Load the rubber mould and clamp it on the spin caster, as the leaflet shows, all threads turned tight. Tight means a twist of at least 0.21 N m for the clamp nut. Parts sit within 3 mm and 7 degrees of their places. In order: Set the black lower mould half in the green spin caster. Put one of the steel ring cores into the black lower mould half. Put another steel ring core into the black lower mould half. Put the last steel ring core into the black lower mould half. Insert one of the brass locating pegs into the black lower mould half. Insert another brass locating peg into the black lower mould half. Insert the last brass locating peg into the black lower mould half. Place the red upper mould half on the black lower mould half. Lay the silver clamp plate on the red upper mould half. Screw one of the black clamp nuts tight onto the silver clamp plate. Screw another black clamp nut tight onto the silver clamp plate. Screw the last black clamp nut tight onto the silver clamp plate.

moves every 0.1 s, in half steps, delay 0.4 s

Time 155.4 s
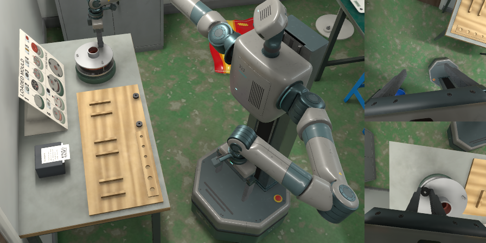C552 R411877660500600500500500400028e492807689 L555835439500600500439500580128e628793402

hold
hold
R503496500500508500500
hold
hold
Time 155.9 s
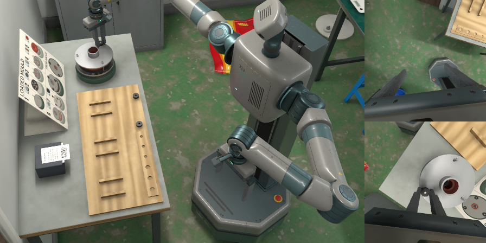C552 R411877660500600500421500439027e492807689 L556835439500600500439500580128e628793402

R503496500500528500500
R503496500500550500500
R503496500500548500500
R503496500500532500500
hold
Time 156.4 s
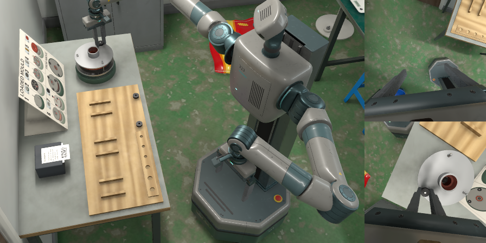C552 R411877660500600500416500446027e492807689 L556835439500600500439500580128e628793402

hold
hold
hold
R503496500500502500519
hold
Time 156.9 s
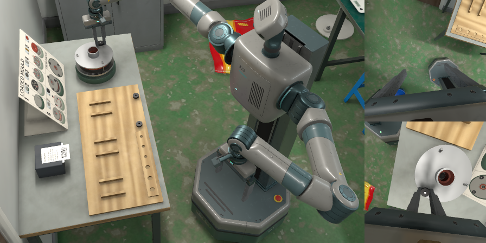C552 R411877660500600500407500464027e492807689 L556835439500600500439500580128e628793402

hold
hold
hold
hold
hold
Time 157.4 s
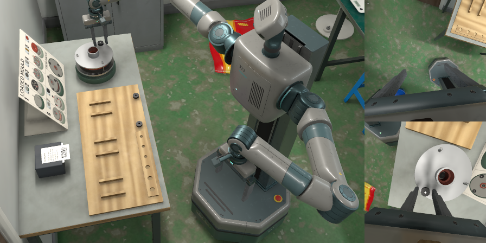C552 R411877660500600500406500465046e492807689 L556835439500600500439500580128e628793402

hold
R504498499
hold
hold
R504496499
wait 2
R502472499
R504450495500498500500
R514428482500484500500
R531426461500466500500
R553442434500442500500
R572464409500424500500
